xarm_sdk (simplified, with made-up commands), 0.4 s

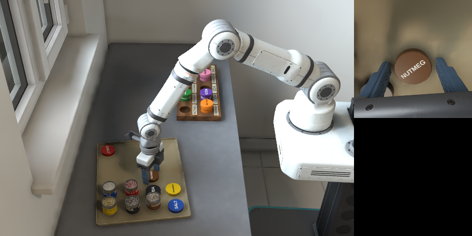R 616 149 18, 0 -1 -100, -40 -92 0, 66. Base. Camera 449 1318 1196, 5 -79 -62, -100 -7 0
arm.set_servo_cartesian([616.3, 148.5, 18.1, 179.7, -0.2, -23.7])
arm.set_gripper_position(509)
base.move(0.0, 0.0, 0.0)

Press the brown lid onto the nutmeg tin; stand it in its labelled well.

arm.set_servo_cartesian([616.5, 148.6, 18.3, 179.7, -0.2, -23.7])
arm.set_gripper_position(322)
base.move(0.1, 0.0, 0.0)
